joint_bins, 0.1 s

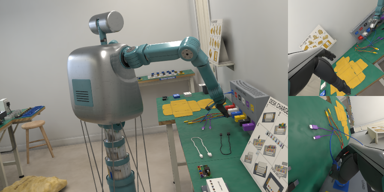R joints -60 107 3 90 70 19 -19, 409 -525 870, 36 -31 -88, 65 76 0, 5, tips 18 33 107, 19 59 108, 7 45 62. L joints 45 32 -12 133 64 -98 11, 423 150 1171, 18 -18 -97, -68 69 -26, 96, tips 15 12 123, 21 -106 124, 4 -106 125. Torso joints 377. Base. Camera -1151 -1555 1424, 67 72 -20, 70 -69 -15

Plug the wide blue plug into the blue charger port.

127 129 128 127 128 129 129 0 128 128 128 128 128 128 128 128 128 128 128 128 128 128 128 128 255 128 128 128 128 128 128 128 128 128 128 128 128 128
